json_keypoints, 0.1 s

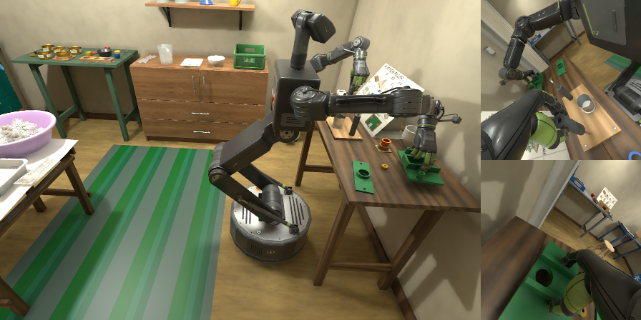R 535 -271 863, 0 1 -100, -20 -98 -1, 65, tips 15 6 125, 24 86 125, 6 86 125, -10 42 56, -22 41 51. L 356 183 998, -2 -1 -100, 1 100 -1, 20, tips 15 -28 124, 23 -63 125, 6 -63 125, -10 -43 56, -22 -42 51. Base. Camera -180 -1146 1476, -2 80 -60, 100 5 3
{"right": {"points": [534.9, -271.3, 982.9, 543.4, -229.0, 863.1, 526.5, -312.4, 862.7], "thumb": [15.4, 5.9, 124.5], "index": [23.9, 85.9, 125.3], "middle": [6.4, 86.2, 125.1], "ring": [-10.4, 41.8, 56.1], "little": [-21.8, 41.3, 51.3]}, "left": {"points": [358.7, 183.7, 1117.7, 356.1, 202.7, 997.6, 355.7, 162.9, 997.9], "thumb": [14.5, -28.4, 124.1], "index": [23.0, -63.1, 125.2], "middle": [5.7, -63.3, 124.8], "ring": [-9.9, -42.8, 56.0], "little": [-21.9, -42.3, 50.9]}, "base": [0.0, 0.0, 0.000]}

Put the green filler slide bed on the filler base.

{"right": {"points": [530.8, -263.1, 1034.0, 534.9, -227.7, 914.2, 526.4, -297.4, 913.9], "thumb": [16.2, 22.0, 123.7], "index": [23.0, 77.5, 125.2], "middle": [6.2, 77.8, 124.0], "ring": [-10.6, 42.1, 55.7], "little": [-21.1, 40.5, 52.0]}, "left": {"points": [358.4, 184.6, 1075.8, 355.9, 196.0, 955.7, 355.6, 171.1, 955.9], "thumb": [16.2, -43.2, 120.0], "index": [21.9, -55.5, 123.0], "middle": [5.6, -56.6, 122.1], "ring": [-10.0, -43.1, 56.0], "little": [-21.3, -41.4, 51.5]}, "base": [-0.2, 0.0, 0.000]}
